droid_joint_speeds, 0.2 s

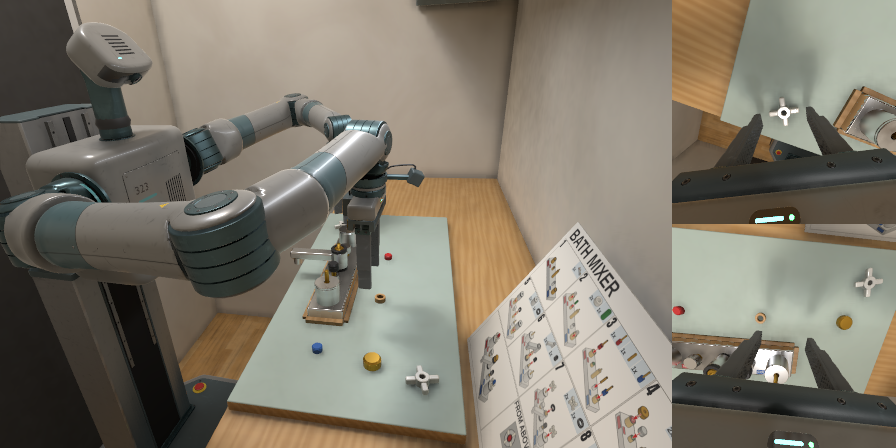R joints 98 19 -86 96 -81 95 -101, 585 -21 133, -1 1 -100, -2 -100 -1, 73. L joints 111 75 -108 131 96 -88 88, 430 389 67, -1 0 -100, 54 -84 0, 73. Torso joints 600. Base. Camera 713 -698 556, -25 87 -42, 97 25 -5

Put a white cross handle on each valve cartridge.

[-0.10, 0.29, -0.02, -0.26, -0.12, 0.01, -0.85, 0.43, 0.00, 0.00, 0.00, 0.00, 0.00, 0.00, 0.00, 0.43, 0.000, 0.000, 0.000, 0.00]
